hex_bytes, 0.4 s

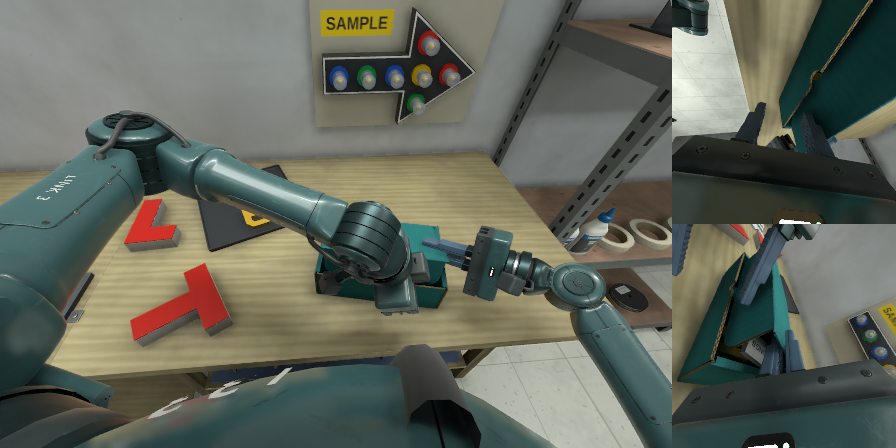R 171 399 327, -82 20 53, 3 -92 40, 6. L 122 411 245, 43 88 21, 2 -24 97, 50. Base. Head 15 46. Camera 509, 0 72 69, 100 0 0

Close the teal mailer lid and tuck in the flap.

7FE7BF7F87B37F675BFFF8277BC8428008008008B8800800800800800
